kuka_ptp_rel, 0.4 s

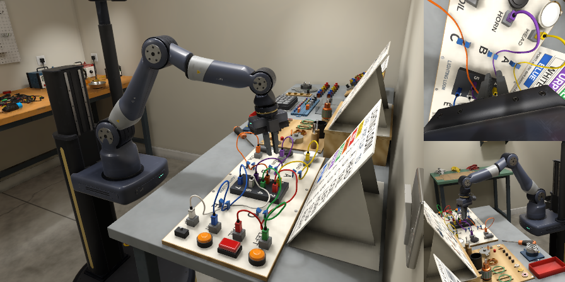R joints -8 44 56 1 72 57, 643 90 107, 13 4 -99, 74 66 13, 12. Torso joints 440. Base. Camera 924 -781 511, -46 81 -37, 88 48 -6

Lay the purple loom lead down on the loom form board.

PTP_REL {A1 0.16, A2 -5.04, A3 1.77, A4 -0.50, A5 0.31, A6 -15.71}
GRIP(57.5)
